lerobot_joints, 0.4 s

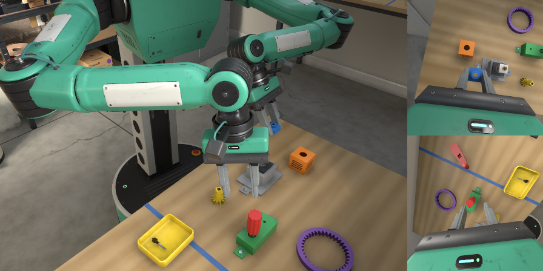R joints 85 39 -78 83 -103 89 89, 723 -251 166, 22 1 -98, -70 -69 -16, 42. L joints 78 17 -84 108 -131 101 96, 573 -3 110, 49 10 -87, 18 -98 -1, 29. Torso joints 602. Base. Camera 1026 -559 630, -63 47 -62, 59 81 0
{"right_j1.pos": 85.3, "right_j2.pos": 39.2, "right_j3.pos": -78.1, "right_j4.pos": 83.1, "right_j5.pos": -103.2, "right_j6.pos": 88.6, "right_j7.pos": 88.8, "right_grip.pos": 38, "left_j1.pos": 77.6, "left_j2.pos": 16.8, "left_j3.pos": -84.5, "left_j4.pos": 108.5, "left_j5.pos": -130.8, "left_j6.pos": 100.7, "left_j7.pos": 96.5, "left_grip.pos": 26, "t1.pos": 602.1, "forward.pos": 0.0, "left.pos": 0.0, "turn_left.pos": 0.0}

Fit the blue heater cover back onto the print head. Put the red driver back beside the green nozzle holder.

{"right_j1.pos": 85.8, "right_j2.pos": 49.1, "right_j3.pos": -79.2, "right_j4.pos": 97.5, "right_j5.pos": -110.4, "right_j6.pos": 79.5, "right_j7.pos": 58.2, "right_grip.pos": 38, "left_j1.pos": 79.0, "left_j2.pos": 6.9, "left_j3.pos": -84.2, "left_j4.pos": 94.7, "left_j5.pos": -131.2, "left_j6.pos": 98.3, "left_j7.pos": 93.3, "left_grip.pos": 18, "t1.pos": 601.9, "forward.pos": 0.0, "left.pos": 0.0, "turn_left.pos": 0.0}
